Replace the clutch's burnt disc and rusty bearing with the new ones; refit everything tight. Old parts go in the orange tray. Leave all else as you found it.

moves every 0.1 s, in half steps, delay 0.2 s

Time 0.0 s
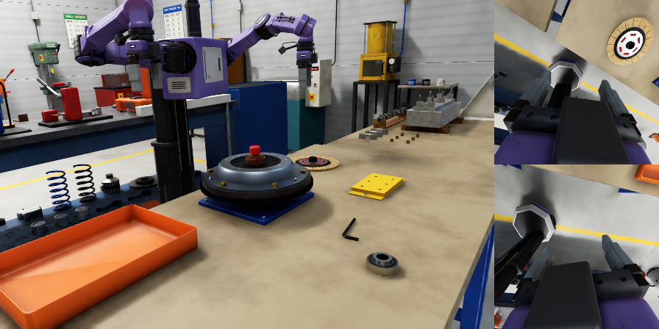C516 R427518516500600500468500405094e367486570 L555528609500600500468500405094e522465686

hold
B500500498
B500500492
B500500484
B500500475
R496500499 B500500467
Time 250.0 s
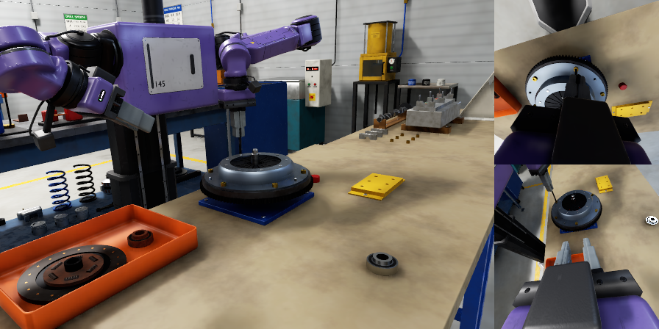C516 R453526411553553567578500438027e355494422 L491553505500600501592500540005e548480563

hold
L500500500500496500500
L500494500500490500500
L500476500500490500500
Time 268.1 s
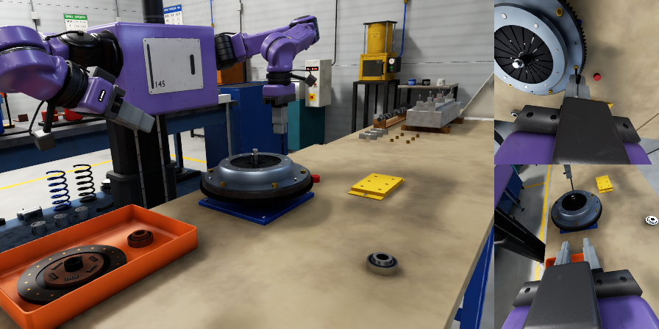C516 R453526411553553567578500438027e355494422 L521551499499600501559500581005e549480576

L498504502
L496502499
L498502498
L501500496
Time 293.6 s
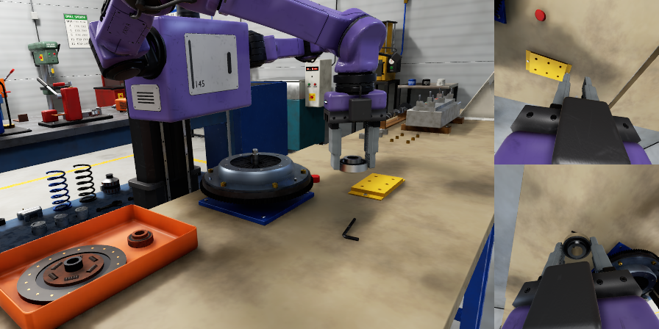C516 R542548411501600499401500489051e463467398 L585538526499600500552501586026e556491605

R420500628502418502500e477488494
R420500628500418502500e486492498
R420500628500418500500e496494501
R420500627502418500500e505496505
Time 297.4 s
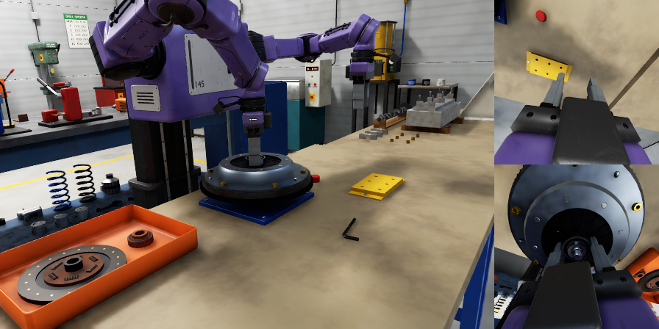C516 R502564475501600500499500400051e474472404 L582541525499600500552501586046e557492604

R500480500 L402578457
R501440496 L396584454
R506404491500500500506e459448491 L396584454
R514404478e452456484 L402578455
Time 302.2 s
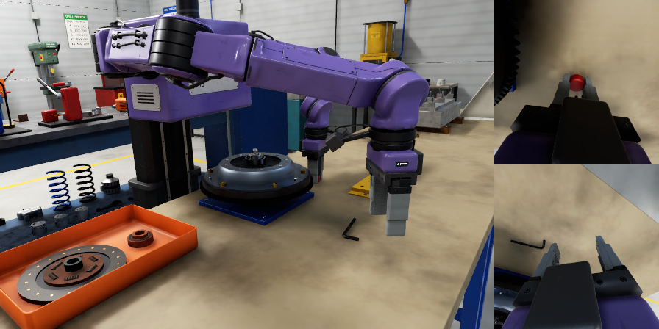C516 R555570390500600500498500400072e474495401 L547591509499600500552500586027e568506585

hold
L500482500
L498464500
L496442497
L494426497
L491406492
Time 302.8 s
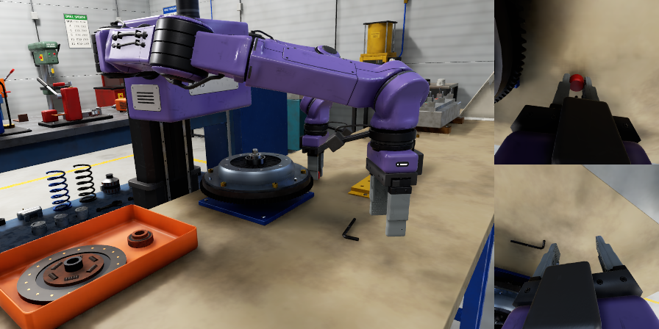C516 R555570390500600500498500400072e474495401 L547585509499600500552501586027e568503586

L486388489e502466502
L480374485
L473370479
L459386467
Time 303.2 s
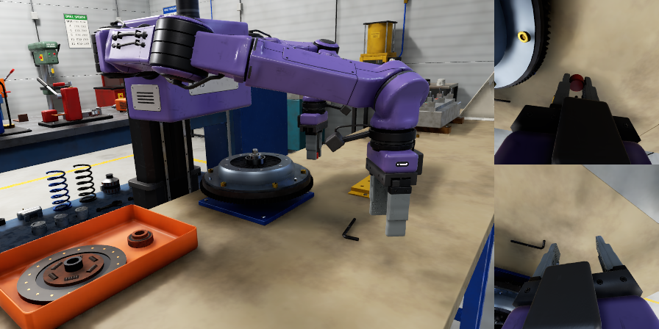C516 R555570390500600500498500400072e474495401 L545566507500600499552501586027e568497587

L439412453
L416446435e530460379
L398474420e526468346
L387492412e514476330
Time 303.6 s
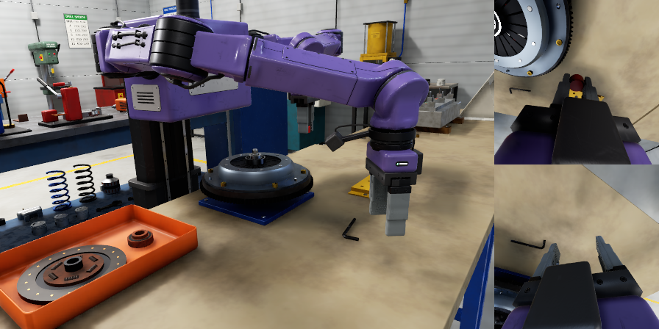C516 R555570390500600500498500400072e474495401 L535549500500600500552500586027e572487574

L381500409e495478323
L383512411e476486328
L390520419e463496344
L415518437e465504385
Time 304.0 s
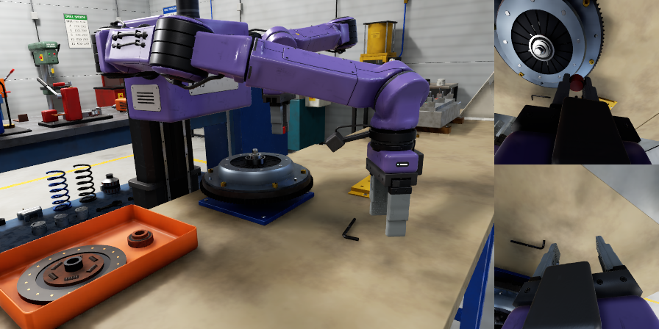C516 R555570390500600500498500400072e474495401 L517548486500600501552499586027e574484551

L444512458e475508429
L473504477e486506465
L489502492e492508485
L498500498500500500500e499502496
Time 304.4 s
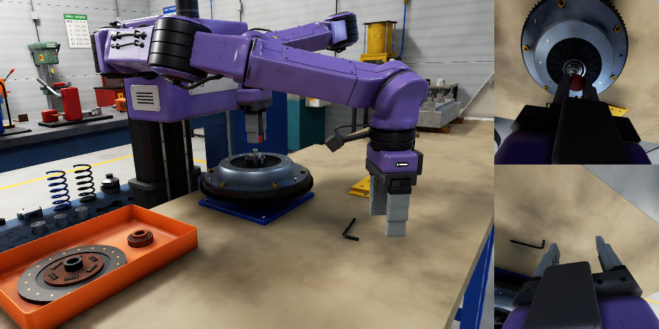C516 R555570390500600500498500400072e474495401 L503551475500600500552500586027e568483527

hold
hold
L500510500
L502520500
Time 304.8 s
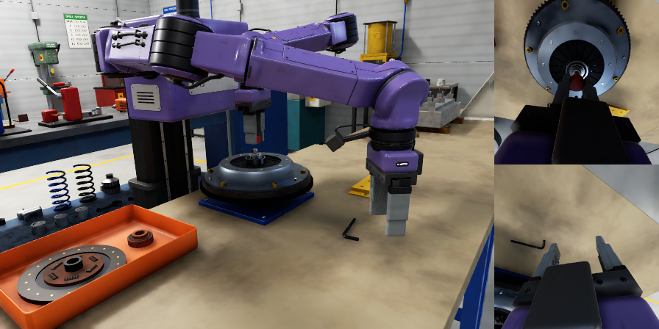C516 R555570390500600500498500400072e474495401 L502551474500600500552500586027e567484526

L502524500
L502522500
L500522500
L500526500
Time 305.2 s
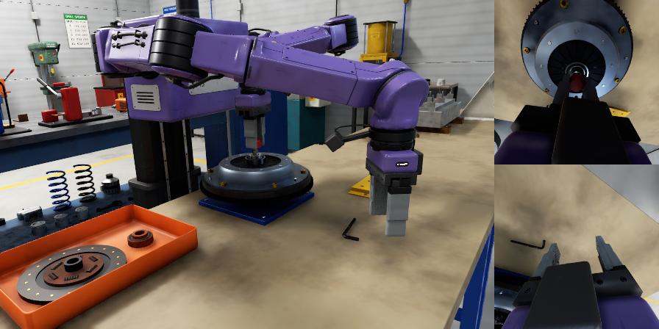C516 R555570390500600500498500400072e474495401 L503554474500600500552500586027e567486526

L500528500
L500528500e499524496
L500522498
L502524498
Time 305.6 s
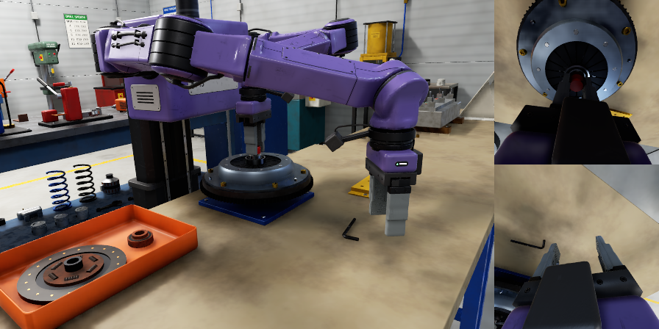C516 R555570390500600500498500400072e474495401 L502558474500600500552500586027e567487525

hold
hold
hold
hold
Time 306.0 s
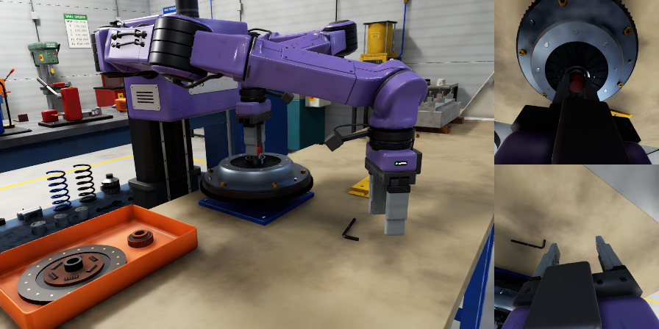C516 R555570390500600499498499400072e474495401 L502558474500600500552500586027e568489525

R490496498500500500508 L500514500
R474488496 L500506500
R444476495 L500504500
R418464494 L500500500500500500517
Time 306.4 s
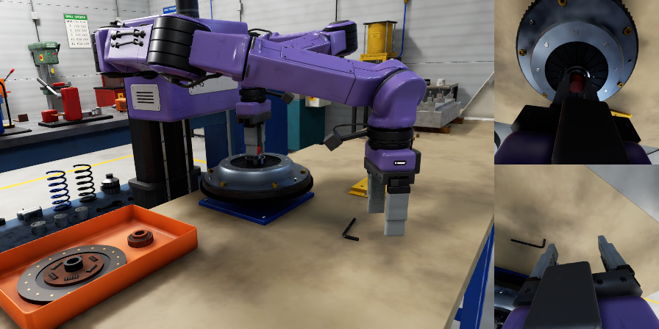C516 R554569390500600499499499400080e474495400 L502558474500600500552500586026e568489525

R391452496e390462443
R375446495 L500494500
R367444494 L500464500
R367442496 L506438503500500500536e502460514
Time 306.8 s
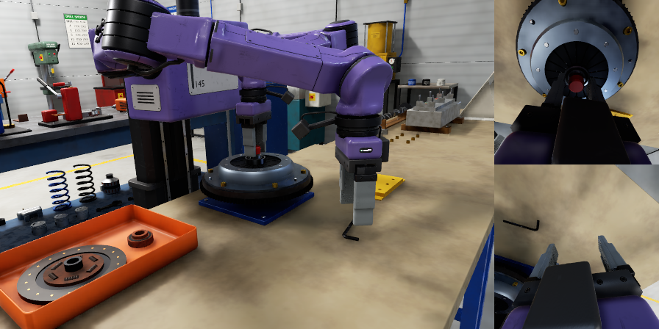C516 R539562389501600499498499400080e460489392 L503558474500600500552500586043e568488525

R367442498 L516438511e509466530
R367442498 L533458524e515482545
R367444496 L558476538e526494575
R369446496 L584484553e530502609
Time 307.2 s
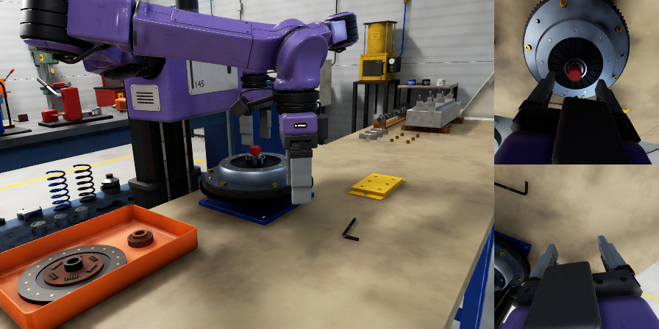C516 R515552389501600499498499400080e435484385 L504549475500600500552500586079e568483528

R377448498 L606486567e529512639
R391452498 L617486576e518512657
R417464498 L624486582e503516665
R445478499 L626488582e485518660
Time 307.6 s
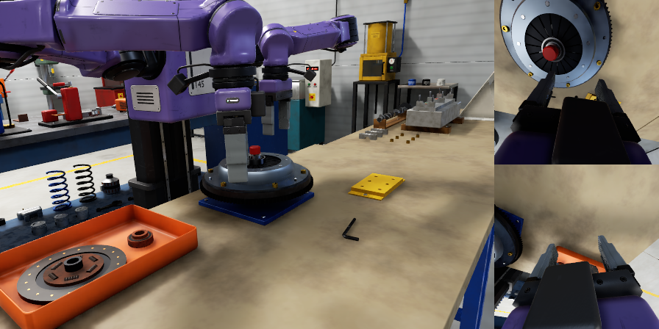C516 R492542388501600499498499400080e410485388 L520546485499600499552501586079e573483546

R472490497 L627486580e472522654
L627486580
L628486580
L628486580
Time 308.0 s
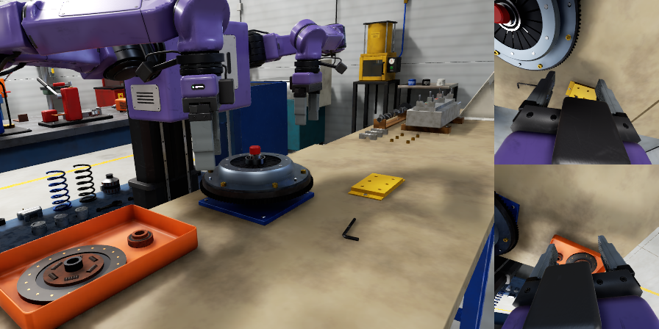C516 R483538388501600499498499400080e399488391 L542543499499600499552501586079e572486575

L627486580
L625484580
L619486575
R500500500 L608488569
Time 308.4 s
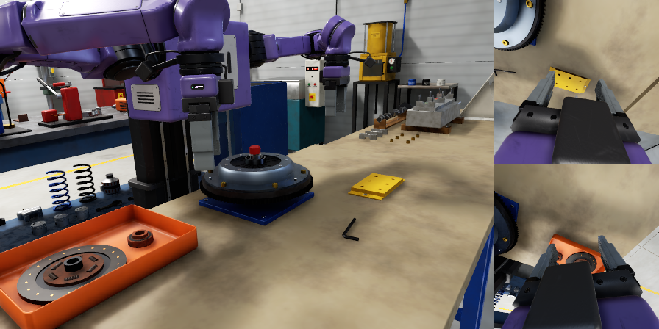C516 R483538388500600499498499400080e399488391 L567540515499600499552501586079e561490599

L582492552
L555494536
L528496517
hold
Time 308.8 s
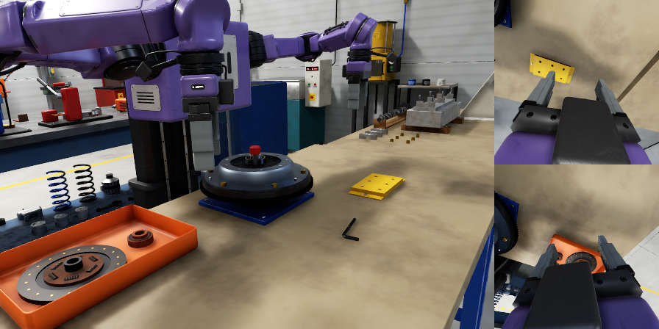C516 R483538388500600499498499400080e399488391 L583538525499600500552501586079e556491605

hold
L502500500500500498500
hold
hold
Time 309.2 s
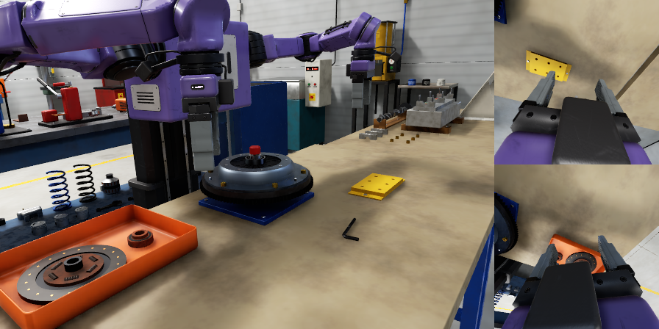C516 R483538387500600500498500400080e399488391 L584538526500600500552500586079e556491605

hold
hold
hold
hold
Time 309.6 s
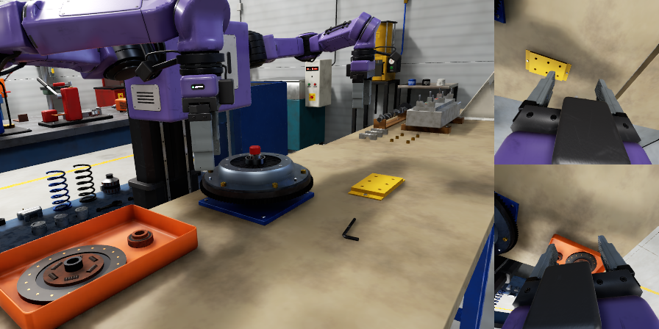C516 R483538387500600499498499400080e399488391 L585538526500600500552500586079e556491605

hold
hold
hold
hold
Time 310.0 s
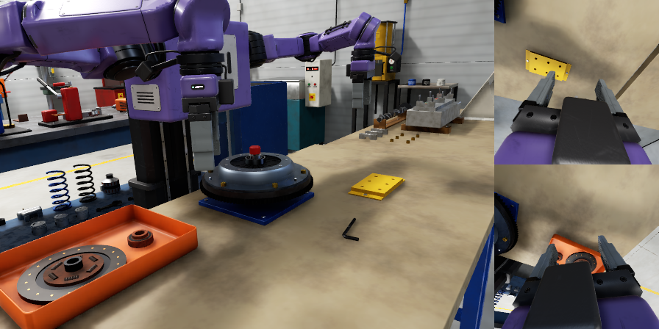C516 R483538387500600499498499400080e399488391 L585538526500600500552500586079e556491605

done
